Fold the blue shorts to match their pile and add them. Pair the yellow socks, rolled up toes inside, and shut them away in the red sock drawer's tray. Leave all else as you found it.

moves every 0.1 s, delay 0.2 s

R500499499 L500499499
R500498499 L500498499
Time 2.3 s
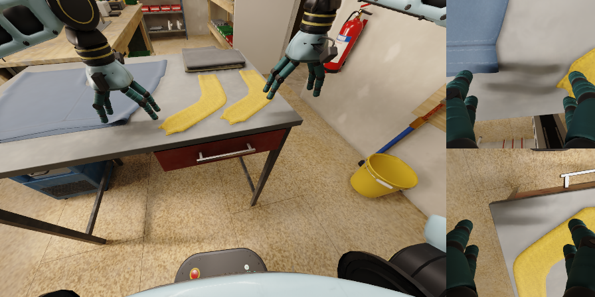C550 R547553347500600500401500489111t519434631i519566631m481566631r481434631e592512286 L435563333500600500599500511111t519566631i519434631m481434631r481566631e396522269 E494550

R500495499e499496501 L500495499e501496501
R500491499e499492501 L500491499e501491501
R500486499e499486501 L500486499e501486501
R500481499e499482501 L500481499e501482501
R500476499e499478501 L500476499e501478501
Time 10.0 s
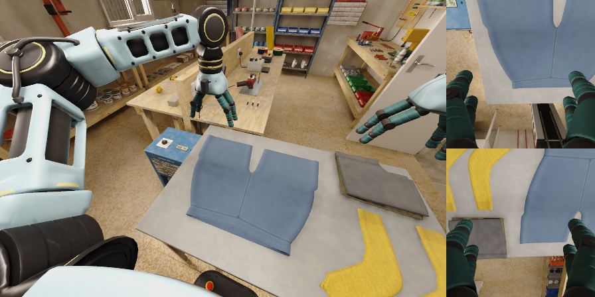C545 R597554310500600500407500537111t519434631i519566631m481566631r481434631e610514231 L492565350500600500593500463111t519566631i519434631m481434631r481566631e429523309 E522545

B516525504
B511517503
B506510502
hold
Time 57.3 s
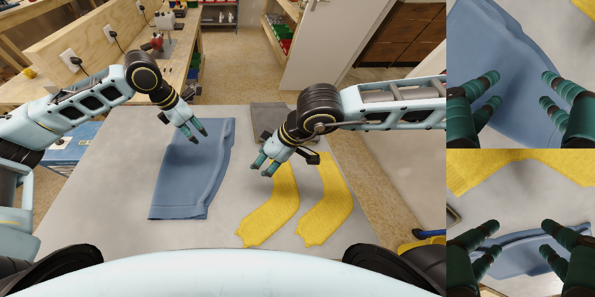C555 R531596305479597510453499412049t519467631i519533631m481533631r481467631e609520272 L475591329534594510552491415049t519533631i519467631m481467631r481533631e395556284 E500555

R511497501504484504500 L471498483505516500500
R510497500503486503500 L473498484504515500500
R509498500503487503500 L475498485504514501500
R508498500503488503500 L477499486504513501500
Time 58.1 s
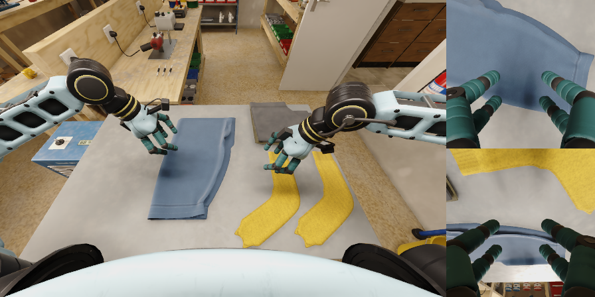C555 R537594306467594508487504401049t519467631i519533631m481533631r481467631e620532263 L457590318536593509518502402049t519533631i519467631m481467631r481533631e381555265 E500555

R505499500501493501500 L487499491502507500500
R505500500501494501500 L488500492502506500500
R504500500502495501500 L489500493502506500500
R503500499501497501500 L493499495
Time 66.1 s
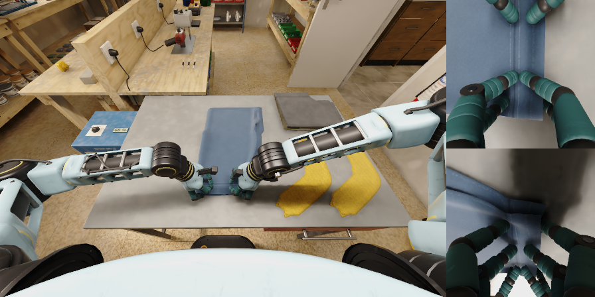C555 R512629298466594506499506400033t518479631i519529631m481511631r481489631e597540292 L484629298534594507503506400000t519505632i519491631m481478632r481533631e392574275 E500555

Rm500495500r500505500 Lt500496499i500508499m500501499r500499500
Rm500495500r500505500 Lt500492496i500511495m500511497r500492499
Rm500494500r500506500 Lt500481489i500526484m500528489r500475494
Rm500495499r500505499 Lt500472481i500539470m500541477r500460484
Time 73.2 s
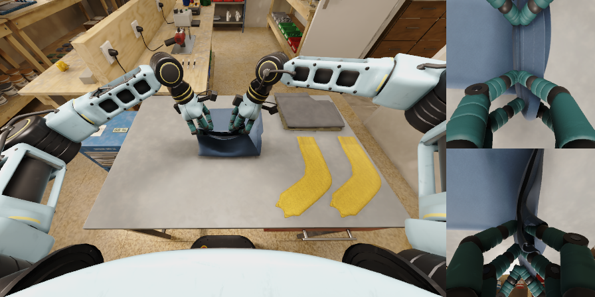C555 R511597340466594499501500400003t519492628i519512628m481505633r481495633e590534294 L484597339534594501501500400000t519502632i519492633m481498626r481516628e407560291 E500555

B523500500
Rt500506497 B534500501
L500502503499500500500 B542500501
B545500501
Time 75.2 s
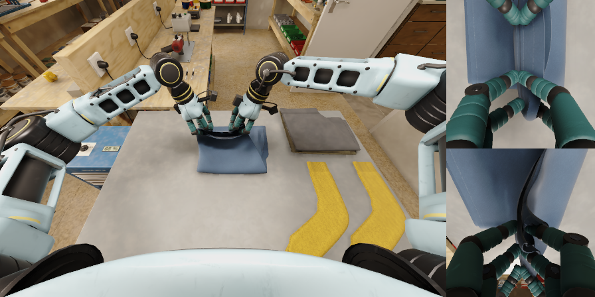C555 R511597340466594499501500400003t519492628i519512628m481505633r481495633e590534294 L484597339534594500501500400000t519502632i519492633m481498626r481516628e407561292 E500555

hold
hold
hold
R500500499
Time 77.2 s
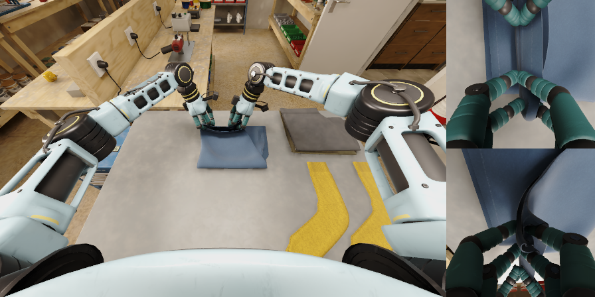C555 R511614361466594492503493400002t519493628i519511628m481504633r481495633e572548302 L484614360535594494498494400000t519501631i519492633m481499626r481515628e425564298 E500555

R500511514 L500510515500500500500
R500509511500500499500 L500508512
R500507509t500515492i500477487m500463472r500538472 L500507509
R500506506t500510495i500485492m500470480r500531480 L500505506t500474482i500542467m500521484r500475486
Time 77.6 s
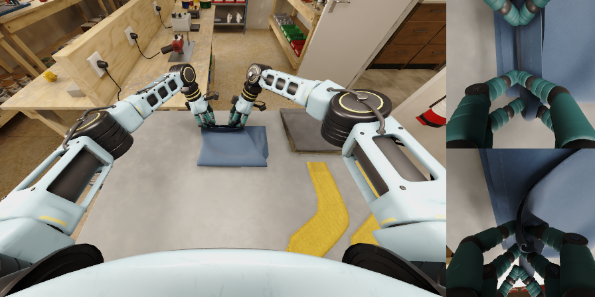C555 R511618366466594491503492400002t519493628i519511628m481504633r481495633e565552303 L484618366534594492498492400000t519501631i519492633m481499626r481515628e432564299 E500555

R500503503t500506497i500490496m500475485r500525485 L500503503t500479487i500536476m500514491r500484492
Lt500485492i500528484m500507496r500493497
Ri500490496 Lt500486492i500527485m500505497r500494498
hold
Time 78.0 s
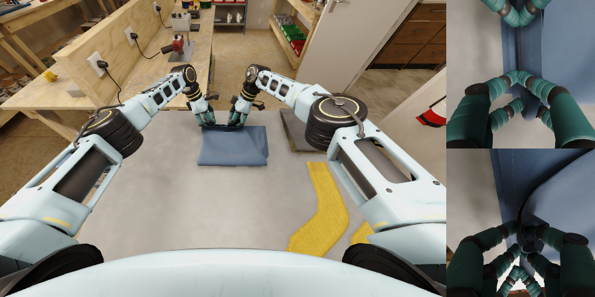C555 R511620369467594491503491400003t519492628i519511628m481505633r481495633e557555303 L484620368535594492498492400000t519501631i519492633m481499626r481515628e439563300 E500555

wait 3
R501499496 L499499497
R501499495 L499498496
R501499496500499500500
hold
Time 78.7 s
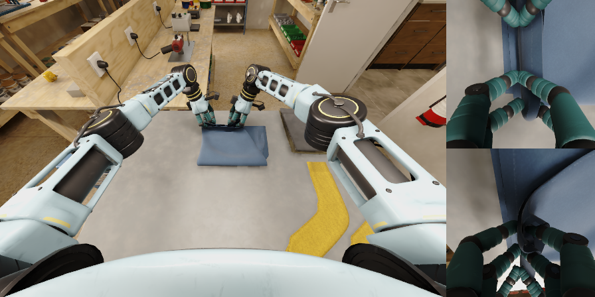C555 R511620369467594491503492400003t519492628i519511628m481505633r481495633e557555303 L484620368534594492498493400000t519502631i519492633m481498626r481516628e439563300 E500555

R501499497
R501499497
hold
R501499498501501500500 L500500499
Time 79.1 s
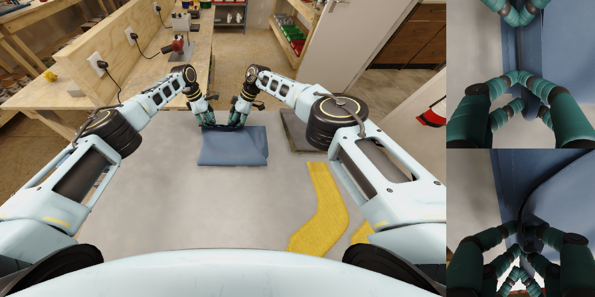C555 R511620369467594491504492400003t519492628i519511628m481505633r481495633e557555303 L484620368534594493498493400000t519502631i519492633m481498626r481516628e438563300 E500555

R501499500503501500500 L500500500502499500500
R501500502505502500500 L500500502505498500500
R501501504508503500500 L499501504509497500500
R500501504509503500500 L499501504509497500500
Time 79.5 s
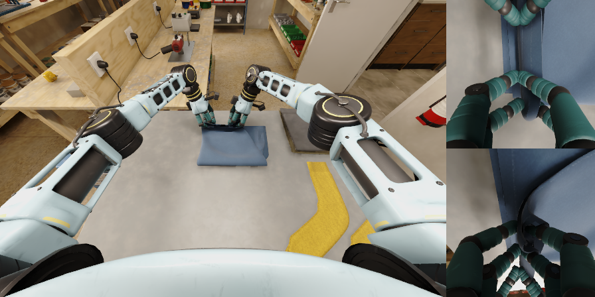C555 R511620369467594493503493400003t519492628i519512628m481505633r481495633e560555303 L484620369534594494498494400000t519502631i519492633m481498626r481516628e437564300 E500555

R500500503508503501500t500509496i500486493m500471482r500530481 L500501504508498500500t500483491i500529484m500508496r500490497
R500499502506502501500t500512494i500482491m500467478r500533478 L500500502506498500500t500484492i500527485m500507497r500492497
Rt500509496i500486494m500471482r500530482 Lt500485492m500506497r500493497
Rt500506497i500490496m500475485r500526485
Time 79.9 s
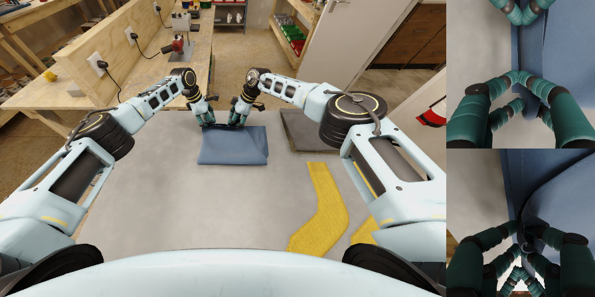C555 R511621371466594502500502400003t519492628i519511628m481505633r481495633e565553303 L484621371534594503501503400000t519502631i519492633m481498626r481516628e432565299 E500555

L500499499
hold
Rr500526485
hold
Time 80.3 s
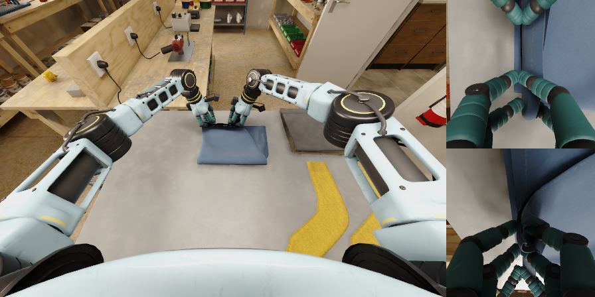C555 R511621372466594505499505400003t519492628i519511628m481505633r481495633e566553303 L484621371534594506503506400000t519502632i519492633m481498626r481516628e431566299 E500555

hold
hold
R500500499 L500500499
R500500500
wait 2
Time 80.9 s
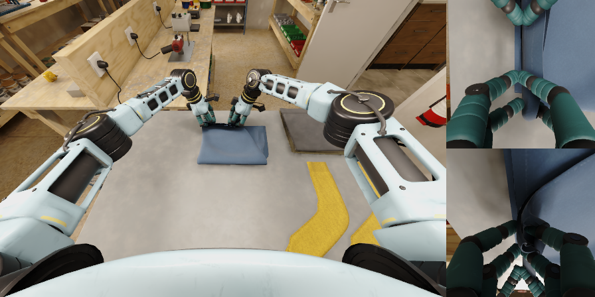C555 R511621372466594505499505400003t519492628i519511628m481505633r481495633e566553303 L484621371534594506502506400000t519502632i519492633m481498626r481516628e431566299 E500555

hold
Rt500506498i500491496m500476486r500525486 Lt500485492i500526486r500493498
R501499498t500495502i500502501m500491495r500509494 Lt500500498i500511494m500494502r500503501
R501499498501500500500t500472504i500524504m500523501r500477501 L500499499501500500500t500529503i500479501m500469507r500522504
Rt500461503i500539503m500543499r500457499 Lt500547500i500459499m500452505r500535503
R500499498502501500500t500463500i500537501m500546498r500455498 L500499498502500500500i500456499m500457502r500532502
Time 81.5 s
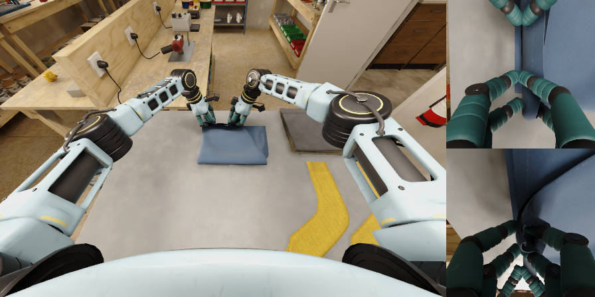C555 R511621372466594505499505400008t519489630i519513629m481506633r481494633e566553303 L484621371534594506502506400000t519505632i519493633m481495628r481518629e431566299 E500555

Ri500523499r500469497 Lt500526497i500470497r500524499
R500499497502501500500 L500499497502499500500r500515497
R500499497502500500500m500506499 L500499497502499500500r500505499
R500498497503500500500 L499499498502499500500r500499500
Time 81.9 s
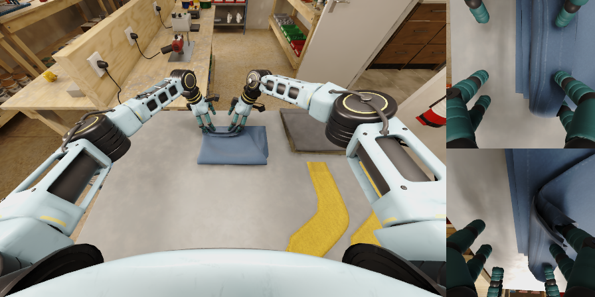C555 R511621372466594507498507400086t519448631i519551631m481549632r481450632e567552303 L484621371534594508503508400083t519550632i519451632m481450632r481553632e430566299 E500555

R500498498503501500500i500501500 L499499498503499500500r500496501e495498500
R500498498503501500500 L500498498503499499500
R500499497503501500500 L500498497503499499500
R501499497503501500500 L500499497503499500500
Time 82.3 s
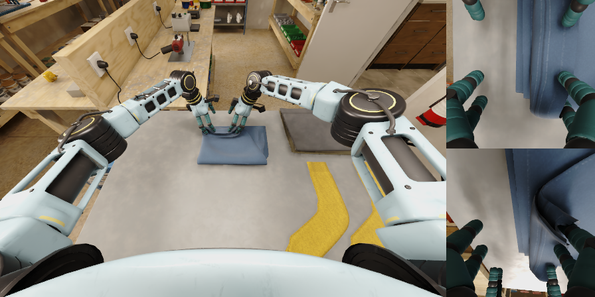C555 R511621372466593510497510401090t519447631i519553631m481553631r481447631e570551302 L484621371534593511504511401089t519553632i519448631m481447631r481555631e428566298 E500555

R501499498503501500500 L500499497503499500500
R500499498503501500500 L500499498503499500500
R500499498503501500500 L500499498503499500500
R500499497503501500500 L500499498503499500500
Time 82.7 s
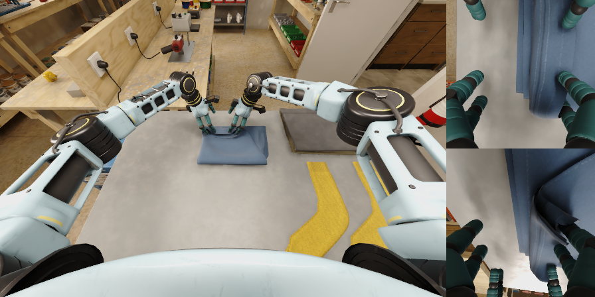C555 R512621371466593514496513401090t519447631i519553631m481553631r481447631e572550302 L484621371534593515505514401089t519553632i519448631m481447631r481554631e425566298 E500555

R500499497503501500500 L500499498503499500500
R500499497503501500500 L500498498503499500500
R500499498503501500500 L500498498503499500500
R500499498503501500500 L500499498503499500500
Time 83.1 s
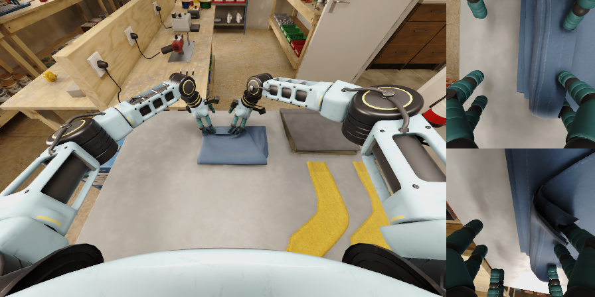C555 R511621371466593518495517402090t519447631i519553631m481553631r481447631e574549302 L484620371533592519507518402089t519553632i519448631m481447631r481554631e423567297 E500555

L500499498503499500500
R500499498502501500500
L500499498502499500500
R500499498502501500500
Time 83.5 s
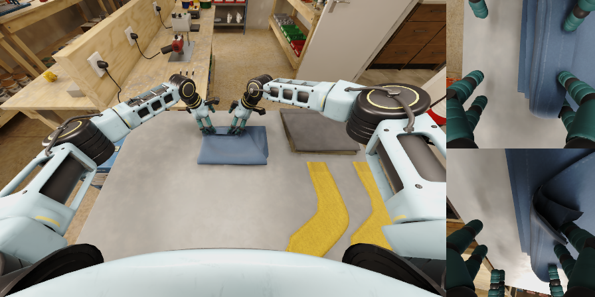C555 R511621371467592521494520402090t519447631i519553631m481553631r481447631e575548301 L484620371533592522508521403089t519553632i519447631m481447631r481554631e421567296 E500555

hold
L500499498501500500500
R501499499501500500500
hold
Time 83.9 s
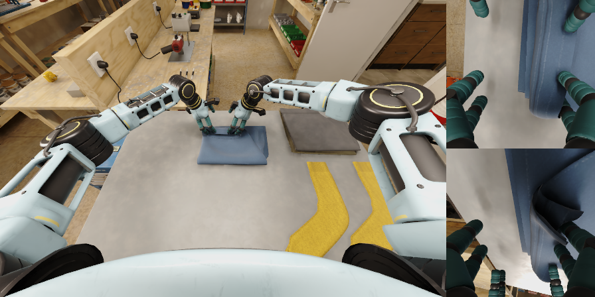C555 R511621371467591523493522403090t519447631i519553631m481553631r481447631e576548301 L484620370533591524508522403089t519553632i519447631m481447631r481554631e420567296 E500555

hold
hold
R500498496 L501499497
R500498493 L502498494
R499497490 L502498490
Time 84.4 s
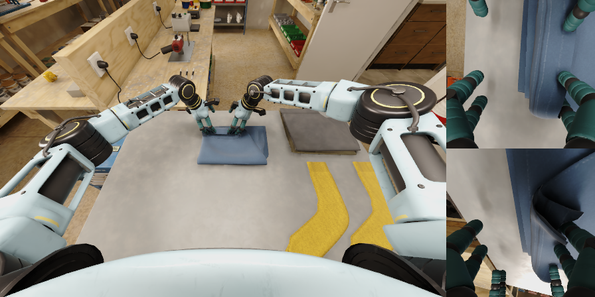C555 R512621371467591524493523403090t519447631i519553631m481553631r481447631e577547301 L484620370533591525508523403089t519553632i519447631m481447631r481554631e419567296 E500555

R499497488 L503498488
R499497485 L503498486
R499498484e505492498 L503499484
R500501484 L502501484
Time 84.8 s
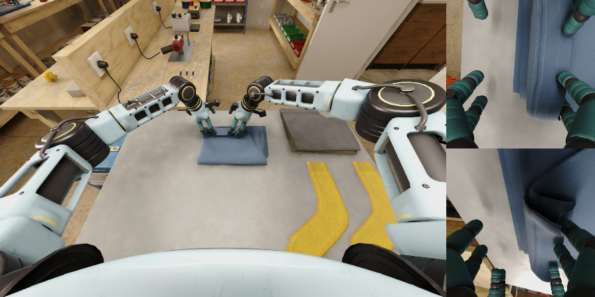C555 R511620368467591524493523403090t519447631i519553631m481553631r481447631e578546300 L485620367533591525508523403089t519553632i519447631m481447631r481553631e418567295 E500555

R500503486 L501503485500500499500
R500507488 L501506488
R500509490 L500509491
R500509493 L500510493
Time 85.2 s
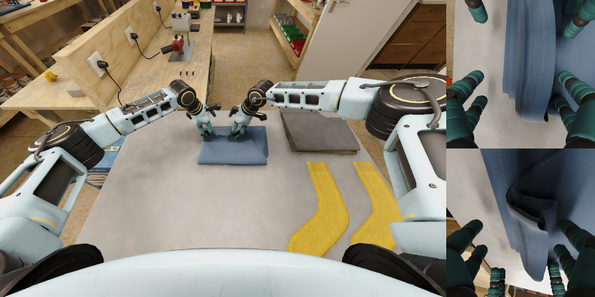C555 R511621363467591524493523403090t519447631i519553631m481553631r481447631e581543299 L486620362533591525509524403089t519553632i519447631m481447631r481553631e414568293 E500555

R500507495 L500508495
R500504499 L500504499
R500502503 L500501503501500500500
R500500507501500500500 L500500507
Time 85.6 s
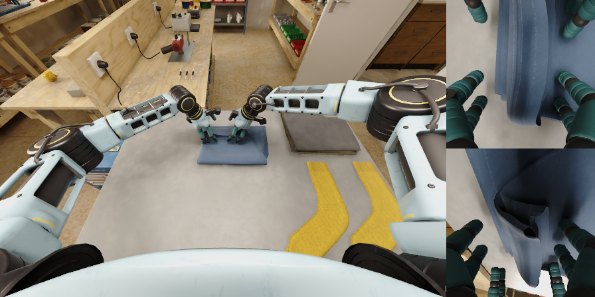C555 R511623361467591524493523403090t519447631i519553631m481553631r481447631e582544299 L486623360533591525509523403089t519553632i519447631m481447631r481553631e413570292 E500555

R500499509 L500499509
R500499510501501500500 L500499511501499500500
R501499511502501500500 L500499512502499500500
R501499513 L500499514
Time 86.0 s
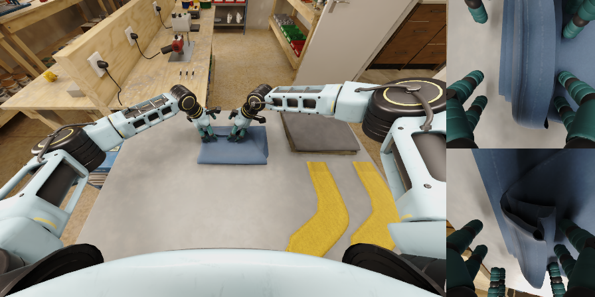C555 R511624364467591524493523403090t519447631i519554631m481553631r481447631e580545300 L486624363534591525509524403089t519553632i519447631m481447631r481553631e415570293 E500555

R501499516502501500500i500499500 L500498515502499500500
R500499518502501500500 L500498517503499500500
R500498519503501500500 L500498519503499500500
R501497520505502500500i500497501 L500497520505499500500e513495506
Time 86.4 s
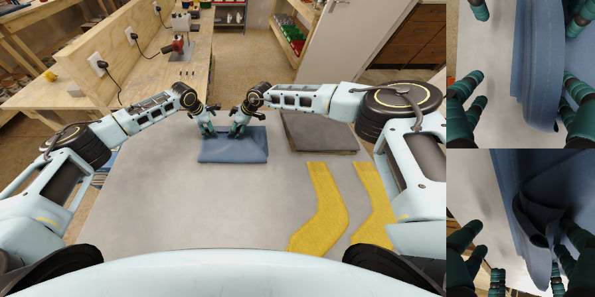C555 R511624369467591526492524403092t519447631i519555631m481553631r481447631e578547301 L486623369533590527510525404089t519553632i519447631m481447631r481553631e418570295 E500555

R501496521507502500500i500496501 L500496520506498500500r500499500
R501495521508503500500 L499494520508497501500
R501493521509503500500i500496501 L499493520509497500500r500499499
R501492520510503500500 L499492520510497500500
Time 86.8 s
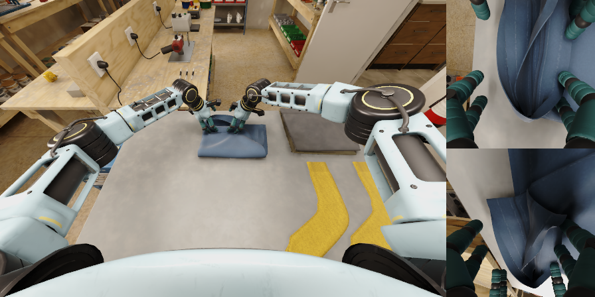C555 R511623376468589531490530405091t519447631i519554631m481553631r481447631e574549302 L486623376533589532511530405089t519553631i519447631m481447631r481553631e422568296 E500555

R501491520510503500500 L498491520510496500500
R502492519510503500500i500497500 L498491519510496500500
R502492518510504500500 L499492518509497500500
R501493517509503500500 L499493516509497500500r500500501
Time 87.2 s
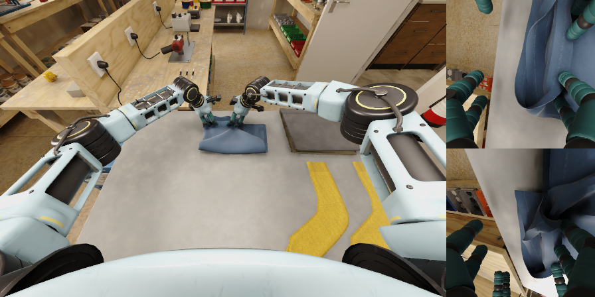C555 R512620385469585543486541410089t519447631i519553631m481553631r481447631e572549302 L485619385531584545516542411089t519553631i519447631m481447631r481553630e424568297 E500555

R501493515508503500500 L500493515509497500500
R501494513507503500500i500499500 L499493513508497500500
R501494512507502500500 L499494512507498500500
R500495510506502500500 L499494510506498500500
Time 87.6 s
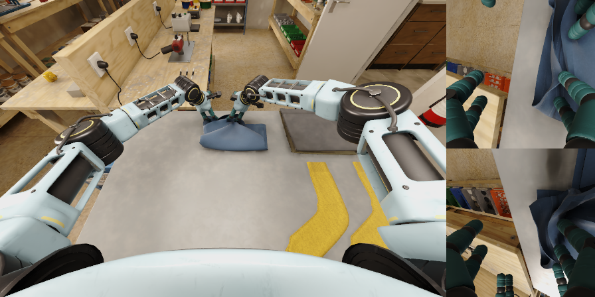C555 R512618391471581551483548414089t519447631i519552631m481553631r481447631e570548302 L485618390529580553518550415089t519553631i519447631m481447631r481553631e425567297 E500555

R500495508506502500500 L500495508505498500500
R501496507505502500500i500499501 L500496507504498500500
R501496506504501500500 L500496506504499500500
R501497505503501500500 L499496505503499500500
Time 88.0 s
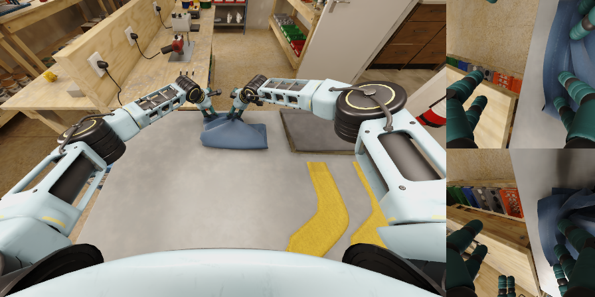C555 R512616395472576558481555419090t519447631i519553631m481553631r481447631e568548303 L484616395527576559521555419089t519553631i519447631m481447631r481553631e427567298 E500555

R500498503503501500500 L499497504503499500500
R500498501i500498500
R500498500
hold
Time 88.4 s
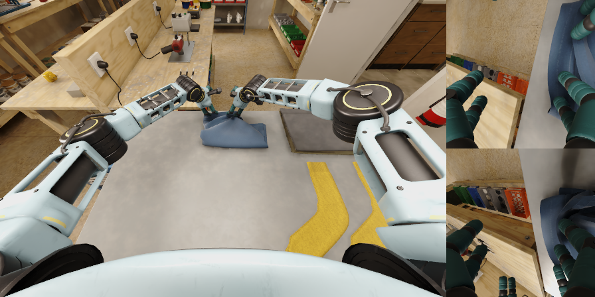C555 R512615397473575560480557420090t519447631i519554631m481553631r481447631e567548303 L484615397527574562521558421089t519553631i519447631m481447631r481553631e428567298 E500555

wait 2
R501494497t500512500i500488500m500488500r500511500 L500494498t500489500i500512500m500511500r500489500
R501489496499499500500 L499488496499500500500
R502483495498499500500t500512500i500488500m500488500r500511500 L498482495498501500500t500490500i500511500m500511500r500489500
R502479494497499500500t500505500i500489500m500490500r500511500 L498478493497501500500t500491500i500509500m500510500r500490500
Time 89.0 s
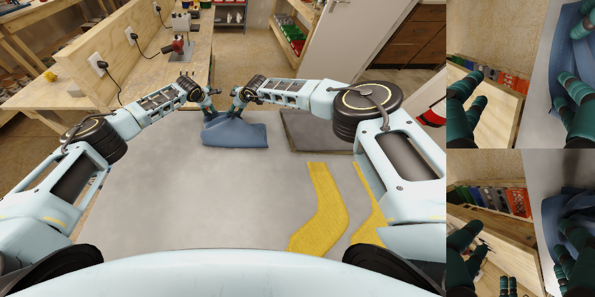C555 R513614397473574561480557421080t519453631i519549631m481548631r481452631e568547302 L484614397527574562521558422078t519547632i519453631m481452632r481548631e427567298 E500555

R504475492497499500500t500505500i500495500m500495500r500504500 L497476492497501500500t500493499i500511499m500510499r500489499e494487502
R504474489496498500500t500504500i500495500m500496500r500504500 L496474490496502500500t500497500i500504500m500503500r500497500
R506474487493498500500t500504500i500494500m500494500r500505500 L494475487493503500500t500493499i500511499m500510499r500489499
R507477484490497500500t500512498i500481497m500481497r500519497 L493476484490504500500t500499500i500499500m500501500r500501500
